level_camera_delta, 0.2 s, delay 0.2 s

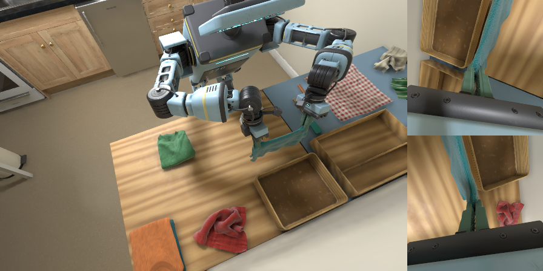R 174 684 322, 24 92 -31, 30 -37 -88, 4. L 371 684 395, 0 92 -39, -40 36 84, 6. Base. Camera 1704, -4 88 47, 100 5 0

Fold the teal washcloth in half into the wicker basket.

R500501499500500500496 L501502500500500500501 B500500500
